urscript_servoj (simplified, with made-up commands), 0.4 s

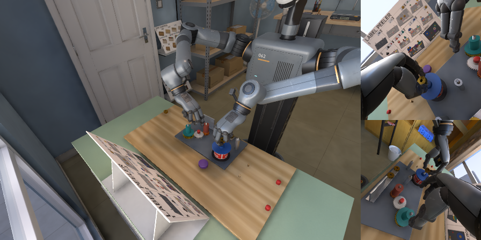R joints 93 73 -89 101 134 -55 -53, 566 -147 135, 0 1 -100, 8 100 1, 68, tips 16 -1 122, 28 99 124, 6 66 117, -13 40 67. L joints 109 57 -110 121 59 -50 90, 569 23 124, 0 0 -100, -98 21 0, 17, tips 17 -30 123, 25 -65 124, 6 -63 124, -14 -43 56. Torso joints 605. Base. Camera 1032 287 662, -52 -57 -64, -70 71 -6
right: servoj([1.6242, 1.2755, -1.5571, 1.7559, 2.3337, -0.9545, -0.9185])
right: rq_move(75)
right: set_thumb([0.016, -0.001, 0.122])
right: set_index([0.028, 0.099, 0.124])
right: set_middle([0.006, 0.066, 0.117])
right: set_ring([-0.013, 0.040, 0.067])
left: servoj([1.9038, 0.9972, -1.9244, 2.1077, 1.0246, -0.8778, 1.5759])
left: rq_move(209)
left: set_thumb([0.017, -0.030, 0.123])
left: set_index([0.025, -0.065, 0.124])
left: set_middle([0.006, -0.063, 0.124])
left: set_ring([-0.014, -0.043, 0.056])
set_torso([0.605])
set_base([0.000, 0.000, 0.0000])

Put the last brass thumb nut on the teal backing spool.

right: rq_move(0)
right: set_thumb([0.017, -0.013, 0.122])
right: set_index([0.029, 0.106, 0.124])
right: set_middle([0.006, 0.107, 0.124])
right: set_ring([-0.013, 0.040, 0.066])
left: rq_move(248)
left: set_thumb([0.019, -0.050, 0.116])
left: set_index([0.024, -0.054, 0.121])
left: set_middle([0.006, -0.052, 0.120])
left: set_ring([-0.013, -0.042, 0.057])
set_base([0.000, 0.000, -0.0001])
